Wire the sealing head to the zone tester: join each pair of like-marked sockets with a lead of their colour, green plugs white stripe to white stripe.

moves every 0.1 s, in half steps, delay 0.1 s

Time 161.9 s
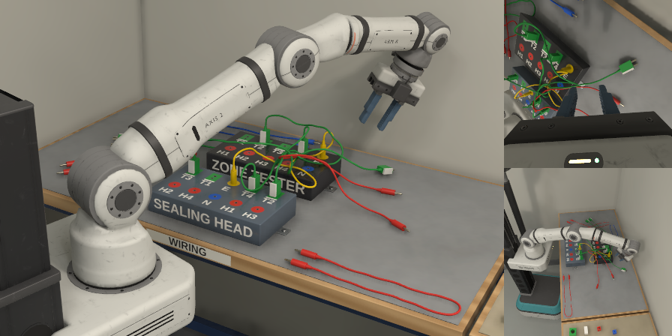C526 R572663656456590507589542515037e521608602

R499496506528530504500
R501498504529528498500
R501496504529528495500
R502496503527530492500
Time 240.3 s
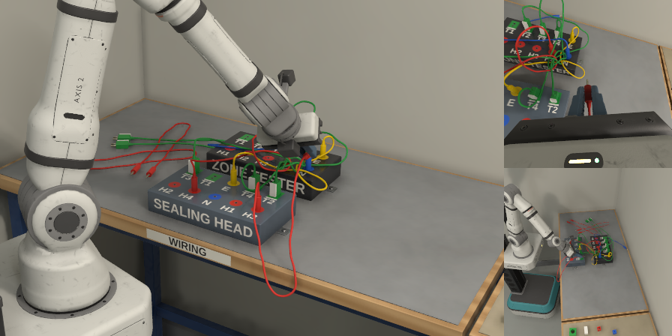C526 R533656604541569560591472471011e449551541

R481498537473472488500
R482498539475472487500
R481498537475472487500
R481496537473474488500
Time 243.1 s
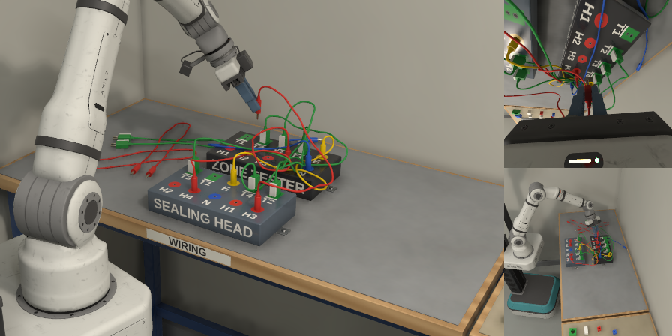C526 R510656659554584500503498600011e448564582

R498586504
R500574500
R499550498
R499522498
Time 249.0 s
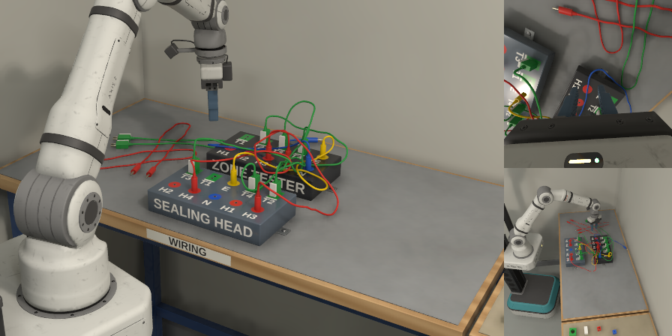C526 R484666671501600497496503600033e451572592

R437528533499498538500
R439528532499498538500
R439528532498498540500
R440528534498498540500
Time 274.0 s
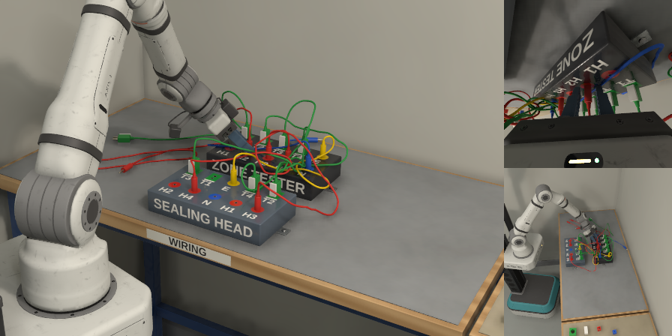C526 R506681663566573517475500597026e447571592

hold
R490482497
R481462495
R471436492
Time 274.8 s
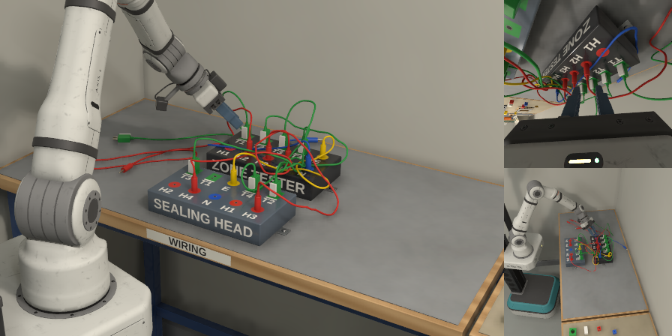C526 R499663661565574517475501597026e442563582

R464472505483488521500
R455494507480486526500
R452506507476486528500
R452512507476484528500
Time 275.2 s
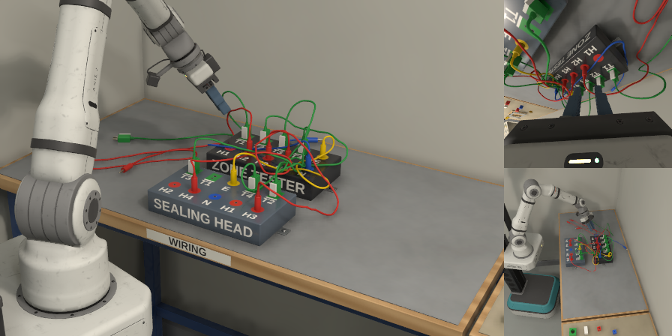C526 R491657662552585512467508594023e440561578

R451516505476484528500
R450516503478486530500
R451516505478486530500
R451514505476484528500
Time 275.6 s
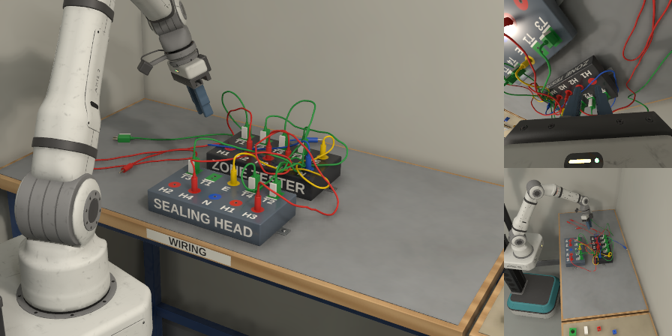C526 R480661663532595501454515588023e441563582

R450514503476484528500
R450516503476486528500
R452520504476486528500
R452522504476486528500
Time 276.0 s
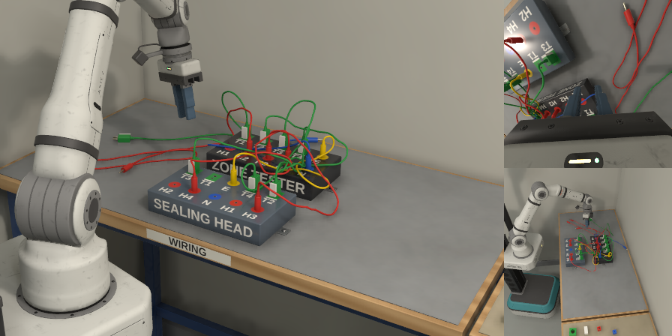C526 R470664664513598487441518579023e442568589

R451524502478486530500
R451526502478486530500
R453526501476484528500
R451526502476484528500
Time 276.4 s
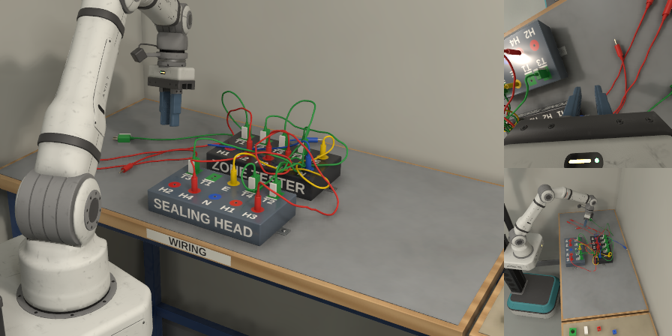C526 R460669665494596471430517569023e443575598

R451528502476486528500
R454528503476486528500
R454528503476486528500
R454530503479486529500
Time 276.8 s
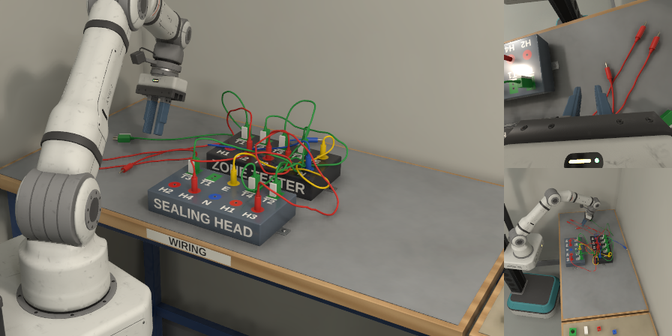C526 R450675666480587454419512558023e444586609

R454532503479486529500
R457532500476486528500
R462532499478486527500
R473530498488492517500
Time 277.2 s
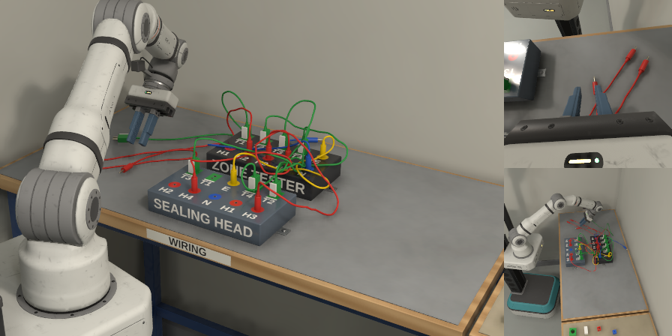C526 R440682666469572438412503548023e443600618

R485524497
R495512496500500500500
R499504498
hold
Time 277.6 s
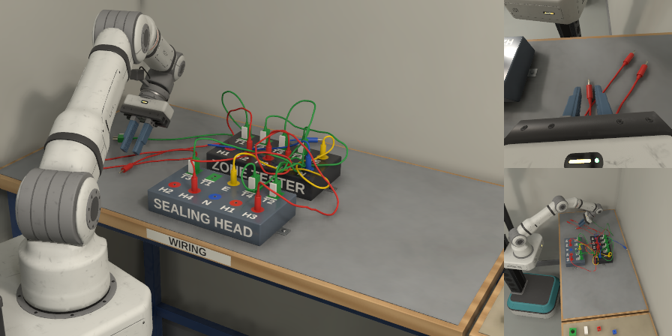C526 R438686666467569435411500545023e443606622

hold
R495510494498502501500
R491522489
R493530488
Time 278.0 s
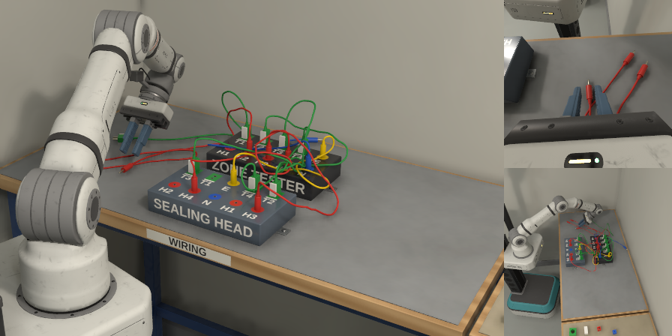C526 R437687665466568435411500546023e443606622

R494528489
R497526492
R498520497
R499514498
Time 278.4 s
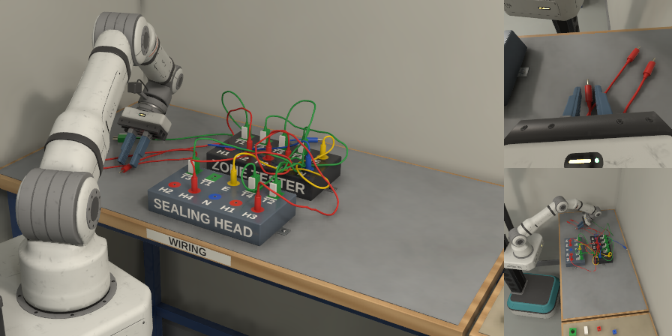C526 R436693663466568435411500546023e442607622

R499510498
R500506500
hold
R500504500500500500477
hold
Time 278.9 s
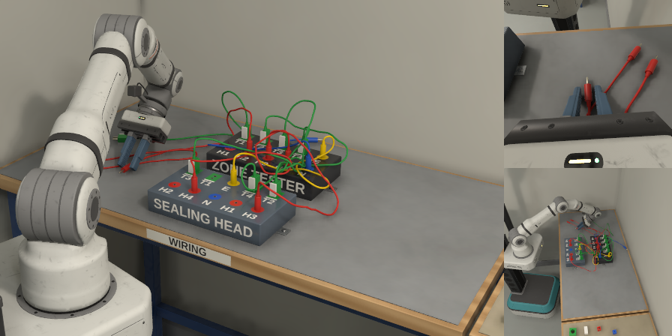C526 R436694663466568435411500546023e442608623

hold
hold
hold
hold
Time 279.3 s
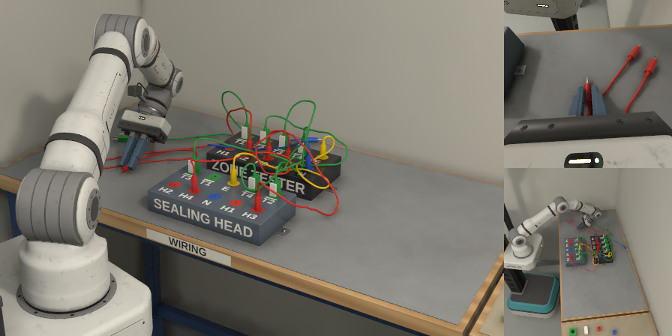C526 R436694663466568435411500546012e443608623

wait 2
R502488499
R502472499
R504448495502504496500
R507438490505506491500
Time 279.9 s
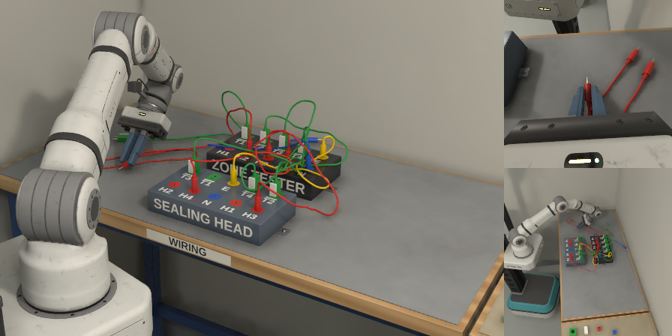C526 R436691663466568435411500546011e442607622

R512442483511510484500
R517454477514516476500
R521460471516518472500
R522464470516518472500
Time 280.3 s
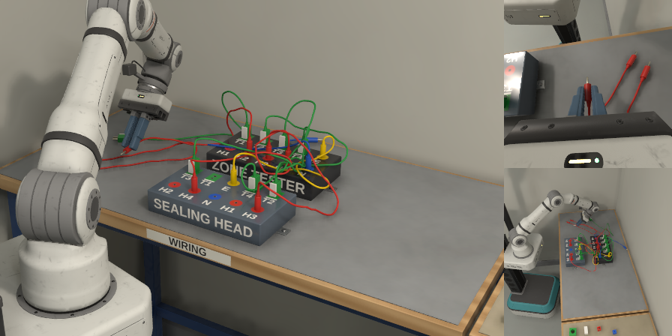C526 R439680659470577444417508555011e442592614

R522468470516518472500
R524468472518520471500
R524468472518520471500
R522468470518518471500
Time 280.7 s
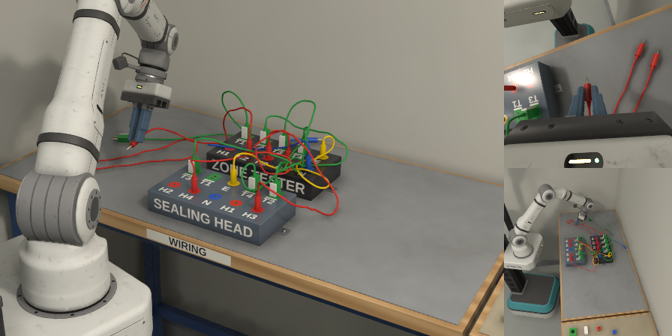C526 R443673653481589458428516567011e440577601

R522470470515518471500
R525468470515518471500
R525470470518518471500
R525472470518518471500
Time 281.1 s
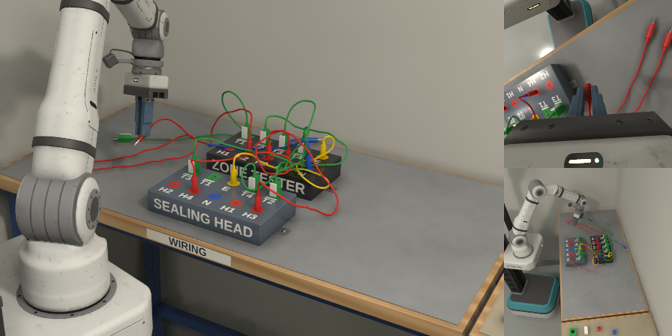C526 R449667647495596471442521579011e438565587

R524472469518518471500
R524474469516520472500
R524474469516520472500
R525472470515518471500
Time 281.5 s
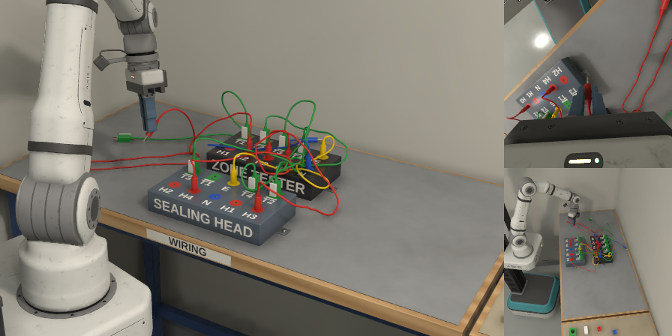C526 R454661640512598483458521588011e435558573

R525472470517518469500
R527474469518518471500
R526476468518518471500
R526476468516520472500
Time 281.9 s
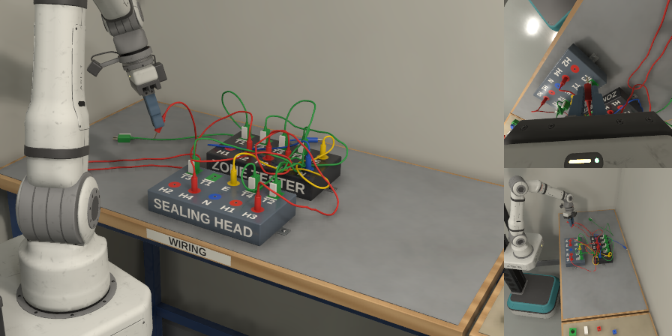C526 R459656634531595492475516595011e432553561

R526480468516520472500
R526486468517520469500
R524494469517518469500
R522504470515516473500
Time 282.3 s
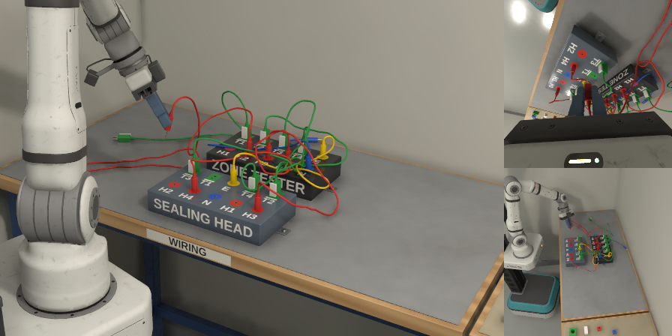C526 R464652627550587498491508599011e430551552

R517528477513514480500
R512554483509510485500
R507576492504506492500
R502586496
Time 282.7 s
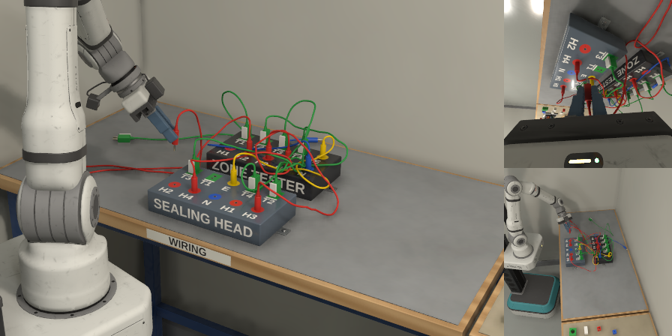C526 R467660622561579499500500600011e429551553

R500572497
R499546498
R499520498
R500506500
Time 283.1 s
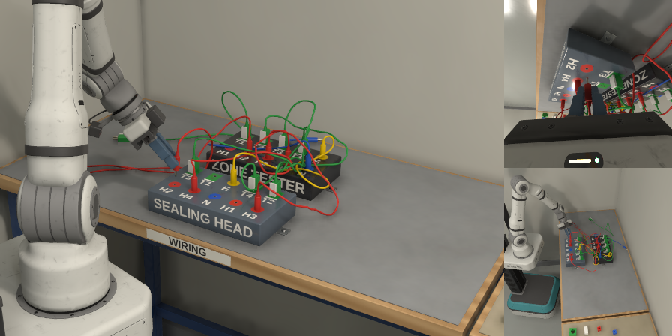C526 R468673622561579499501500600011e429554564

hold
hold
R497508500501500494500
R494518499503500490500
R496518501
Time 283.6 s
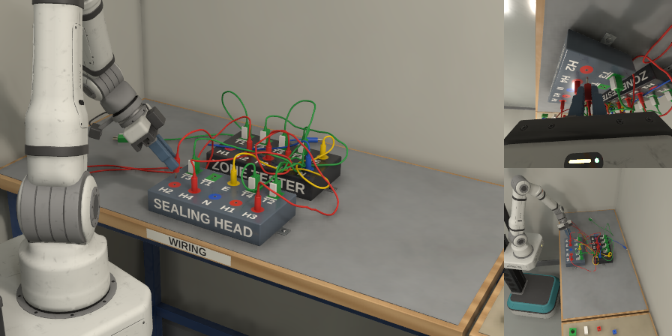C526 R468674622562579499501500600011e429555566

R498512501502500496500
R499508498
R499510498
R500508500
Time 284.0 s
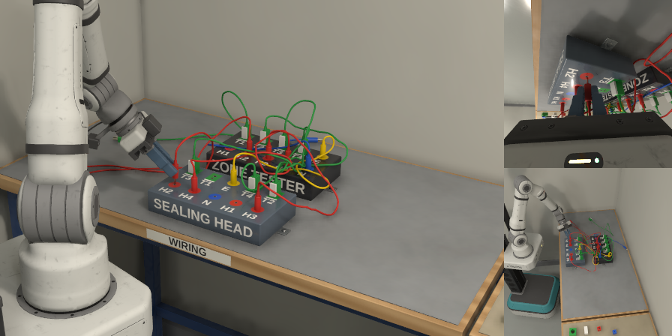C526 R467677622565576500501499600011e428556570

R500508500
hold
hold
hold
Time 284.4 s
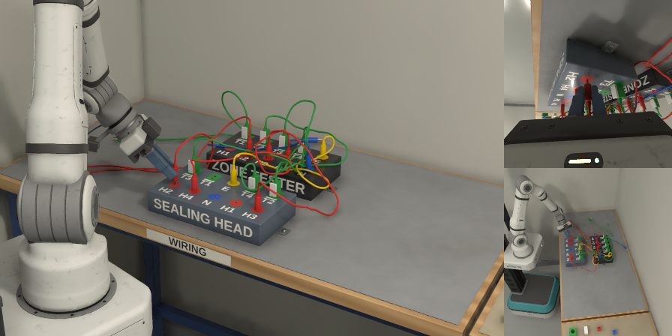C526 R467678622565576500501499600011e428557571

R500516500
R500528500
R503530500
R506528501
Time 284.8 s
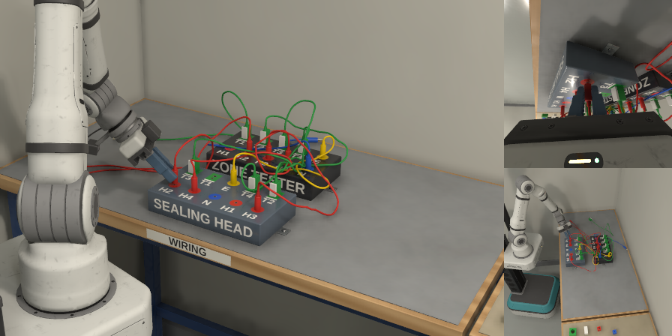C526 R467680622566575500501499600012e428557573

R506524501
R506522501
R503510500
R501500502
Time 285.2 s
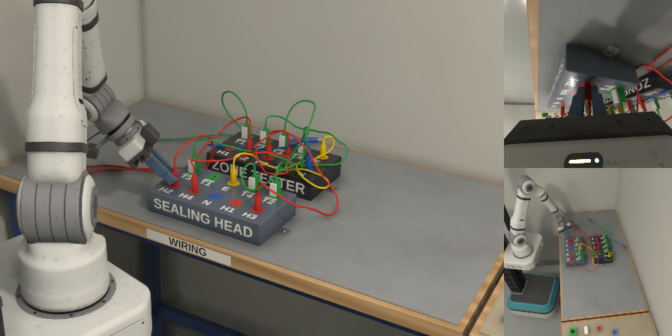C526 R467681622567574500501498600011e428558575

R500496500
hold
hold
R500502500
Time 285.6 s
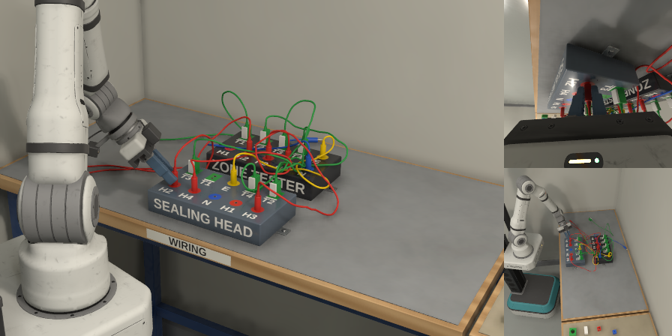C526 R467681622565576500501499600011e428558573

R500506500500500500515
hold
hold
hold
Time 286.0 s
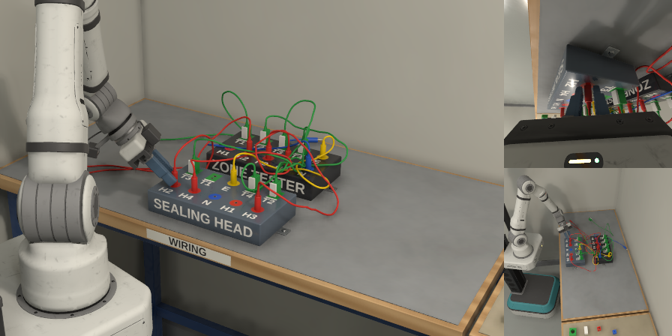C526 R467682622565576500501499600022e428558574

hold
R500500500
hold
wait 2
R490484500
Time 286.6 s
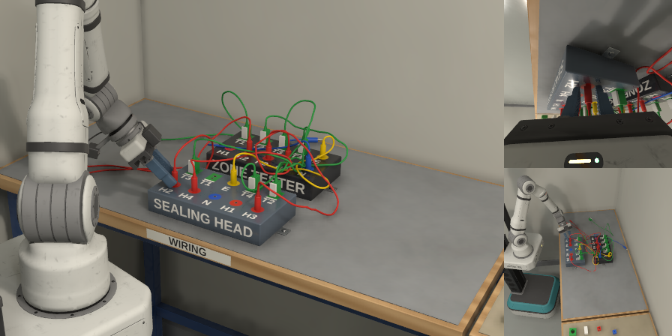C526 R467682622565576500501499600026e428558574

R482464499
R472440499
R470422500
R475414504500500503500
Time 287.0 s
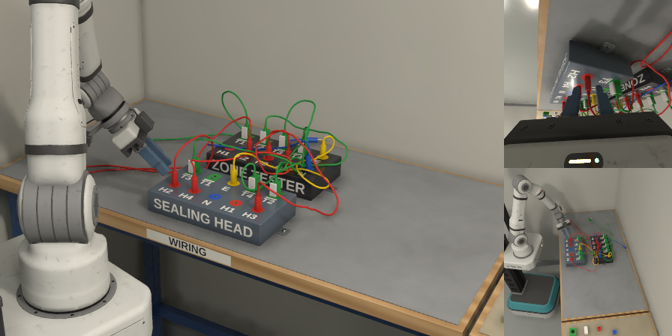C526 R462673622565576500501499600026e427555568

R482418506499500508497
R483442513498500517500
R477468523498500527500
R472490532498500534500
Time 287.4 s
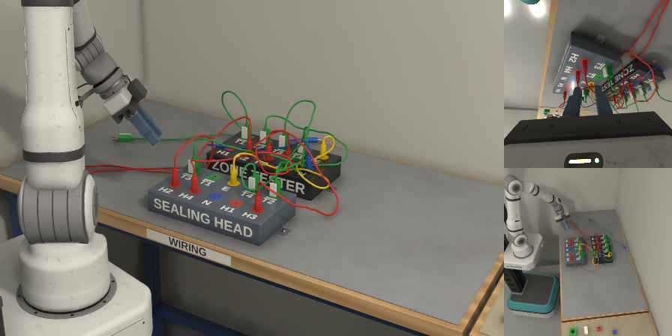C526 R458658624558581500501499600023e427551554

R468502534498498537500
R466510534499498538500
R464514535499500538500
R464520535499500538500
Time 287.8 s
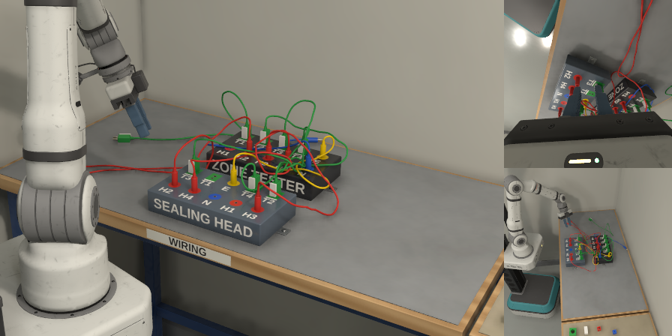C526 R451659631534594500500500600023e429551554

R466524534499498538500
R464528532499498538500
R463530534499500538500
R463530534498500540500
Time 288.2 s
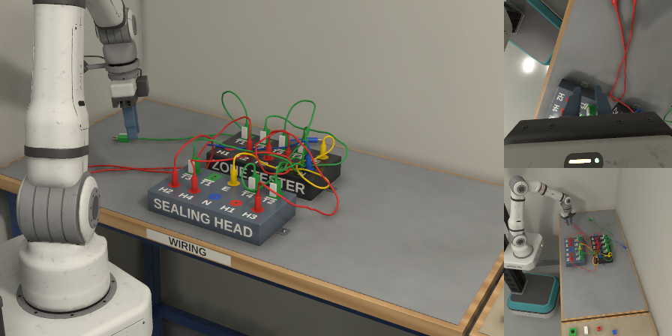C526 R444664638507600499499501600023e431553561

R466530534499498541500
R466528534501498540500
R464528532499500538500
R463526534499500538500
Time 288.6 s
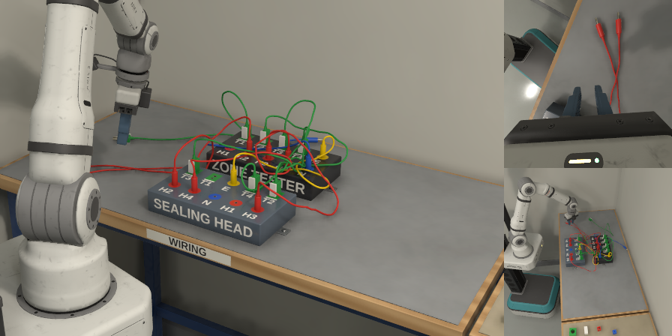C526 R436670646479598499497501600023e435557572

R464526532499500538500
R464526532499498538500
R466526534499498538500
R466524534498500540500
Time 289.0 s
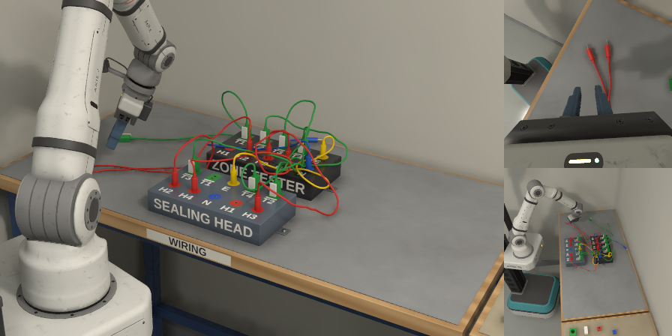C526 R429676653453588497496501600023e440564584

R466524534498500540500
R467522533501500540500
R467522533501500540500
R465522530499500538500
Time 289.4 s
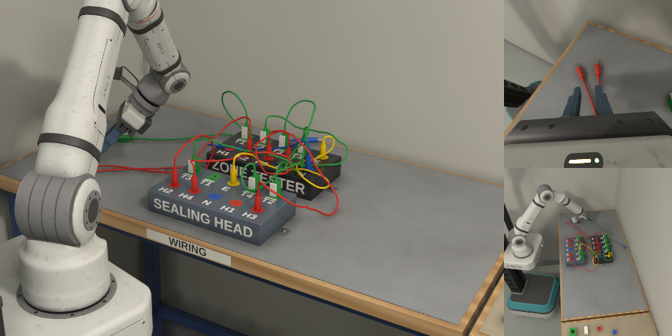C526 R422681660430571496495500600023e445574596

R466524524498498534500
R472520516500498523500
R479516509
hold
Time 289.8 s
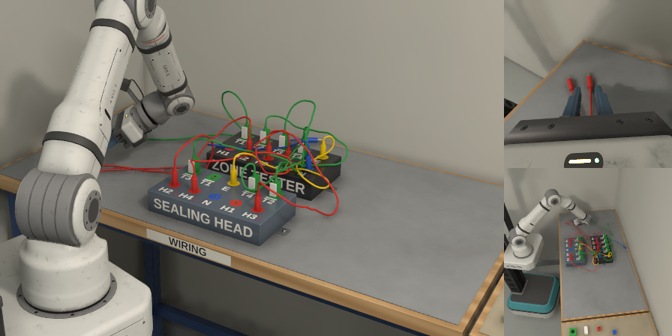C526 R416685665417556495494500600023e448584606

R496502501
hold
hold
R479510499
R459520499499502498500
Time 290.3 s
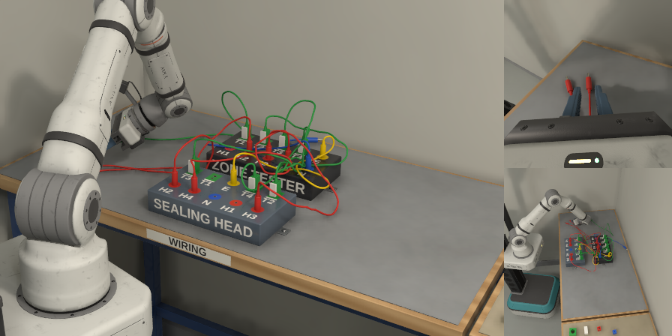C526 R414686665417556495494500600023e447585607

R453528498
R462528496
R476526498
R487520500
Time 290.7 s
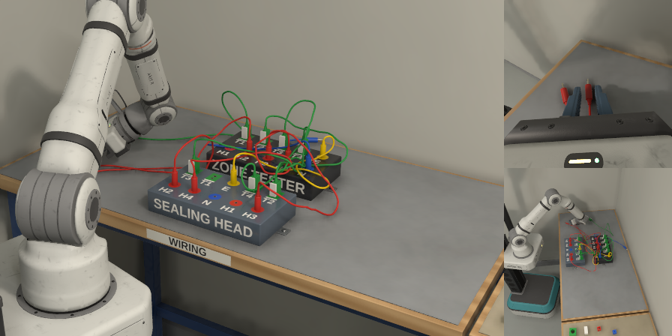C526 R406692665417556496495500600023e443587610

R494514499
R499510498
hold
hold
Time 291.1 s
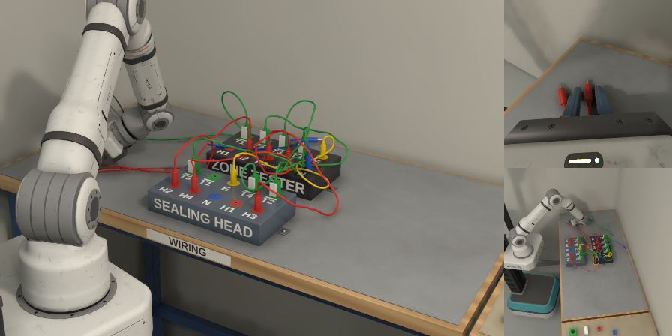C526 R404694665417556496495500600023e442589611

hold
R500504500500500500477
hold
hold
R500504500499500498500
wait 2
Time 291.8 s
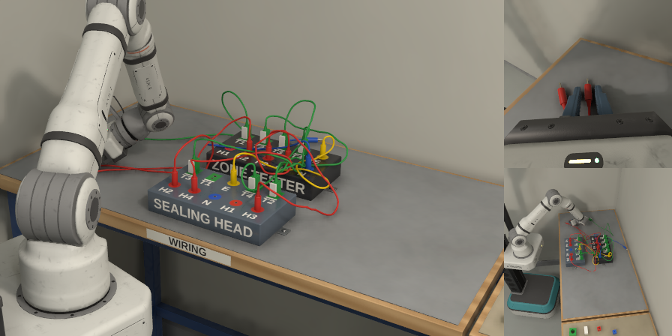C526 R404694665417556496495499600020e443589611

hold
hold
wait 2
R500490497
R503474498
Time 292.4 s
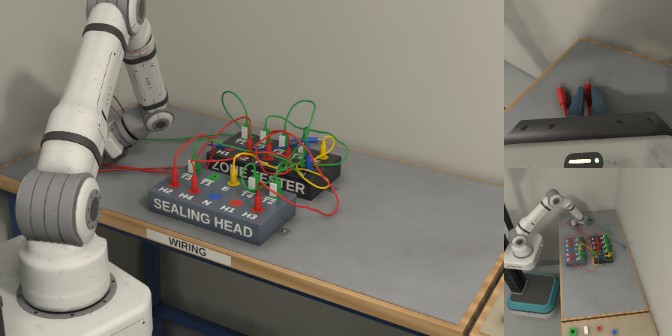C526 R404694665417556496495499600011e443589611

R517456499500500490500
R536450500501500482500
R554456501501500472500
R567466502500500464500
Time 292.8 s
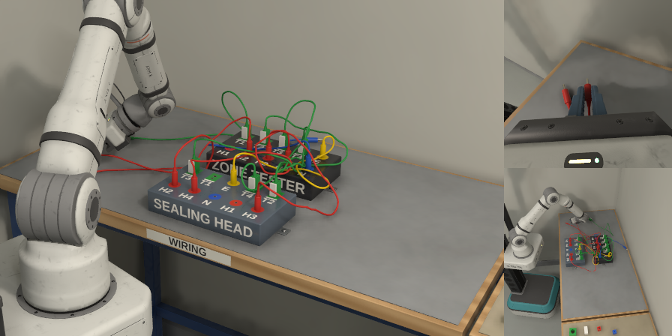C526 R408687665421561496495500600011e442583606

R572470502501500462500
R577470501501502462500
R578470503501502462500
R578472503501500462500
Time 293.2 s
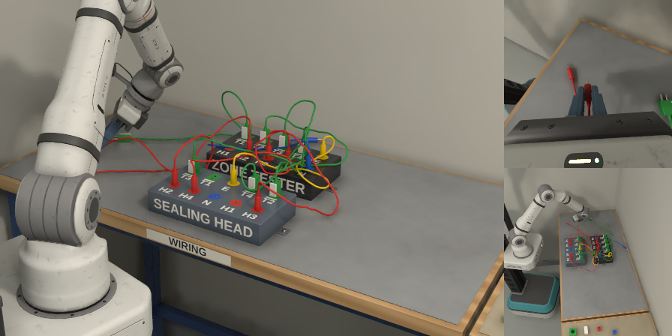C526 R423680665439580497496501600011e443574598

R577472501501500459500
R578470503501500459500
R577468501501500462500
R578468503501502462500
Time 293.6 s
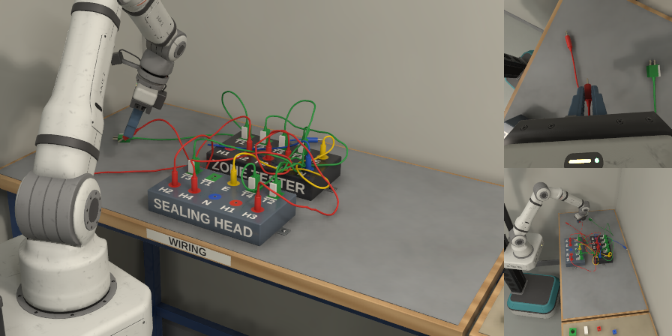C526 R439674665464593498497501600011e442569591

R580468502502502460500
R580466502501500459500
R578466500499500460500
R578466503499502460500
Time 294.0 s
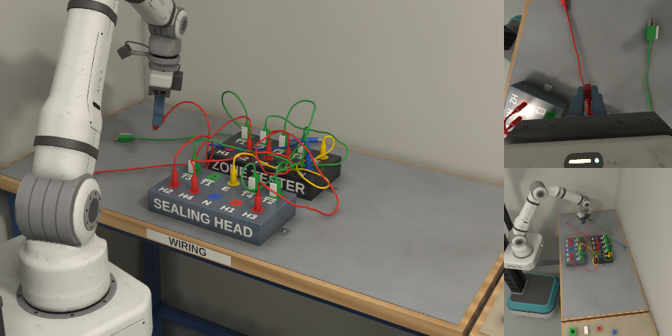C526 R456667666492600499499501600011e441566587

R578466500501502462500
R578464500501500462500
R580464502501500459500
R578464503501502459500
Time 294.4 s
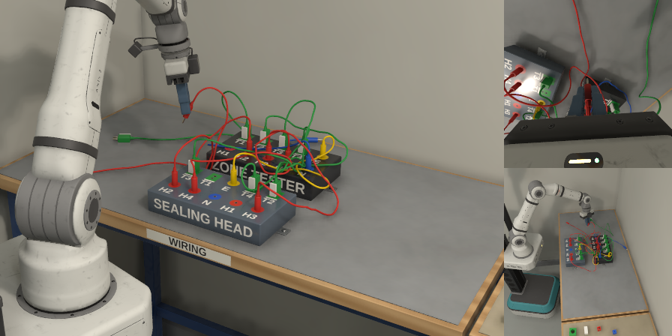C526 R473659666519598499500501600011e441564584

R575470503501502462500
R571482501500500464500
R557514499500500470500
R540544499500500477500
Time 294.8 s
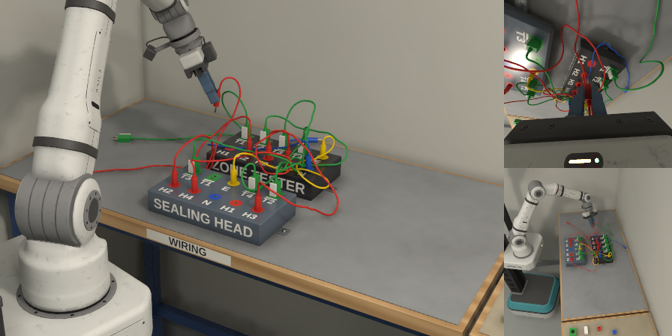C526 R489653666545589499501500600011e441564585

R520572500
R506586501
R500574500
R499548498
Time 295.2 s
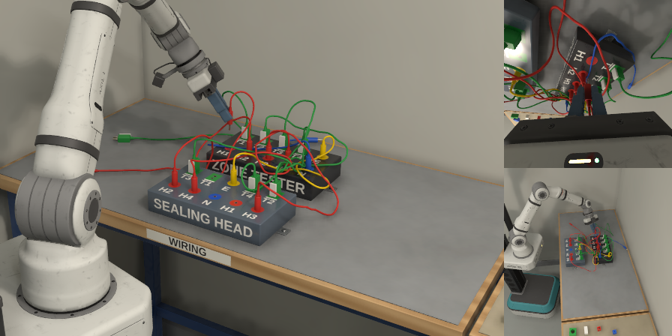C526 R494666666554584499501500600011e443569591

R499522498
hold
hold
hold
